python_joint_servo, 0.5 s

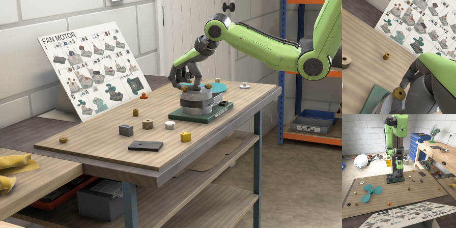R joints 15 12 100 -80 19, 559 -253 99, 0 0 -100, 95 -31 0, 12, tips 19 29 106, 17 67 109, 6 44 70, -10 41 62. Torso joints 790. Base. Camera 184 1241 491, 26 -92 -29, -96 -26 -4
arm.servo_j([0.264, 0.203, 1.749, -1.395, 0.329])
arm.gripper.move(0.012)
arm.move_thumb(0.019, 0.029, 0.106)
arm.move_index(0.017, 0.067, 0.109)
arm.move_middle(0.006, 0.044, 0.070)
arm.move_ring(-0.010, 0.041, 0.062)
torso.move(0.790)
base.move(0.000, 0.000, 0.000)

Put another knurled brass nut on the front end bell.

arm.servo_j([0.265, 0.199, 1.747, -1.394, 0.329])
arm.gripper.move(0.014)
arm.move_thumb(0.018, 0.027, 0.106)
arm.move_index(0.017, 0.068, 0.108)
arm.move_middle(0.006, 0.044, 0.073)
arm.move_ring(-0.010, 0.040, 0.066)
base.move(0.000, 0.000, 0.002)
